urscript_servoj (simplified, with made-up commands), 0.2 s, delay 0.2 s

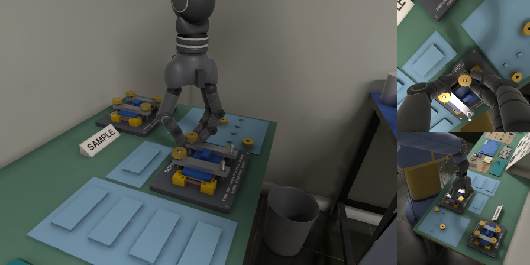R joints 124 6 -118 121 -53 17 -62, 551 105 872, 0 0 -100, -10 -100 0, 28, tips 0 -26 177, 15 24 178, -15 25 178. Torso joints 563. Camera 114 341 1157, 75 -44 -50, -49 -87 4
servoj([2.1561, 0.0999, -2.0665, 2.1139, -0.9213, 0.2956, -1.0816])
rq_move(208)
set_thumb([0.000, -0.026, 0.177])
set_index([0.015, 0.024, 0.178])
set_middle([-0.015, 0.025, 0.178])
set_torso([0.563])

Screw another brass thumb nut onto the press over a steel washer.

servoj([2.2059, 0.0765, -2.1229, 2.1234, -0.8378, 0.3061, -1.8472])
rq_move(209)
set_thumb([0.000, -0.025, 0.177])
set_middle([-0.015, 0.024, 0.178])
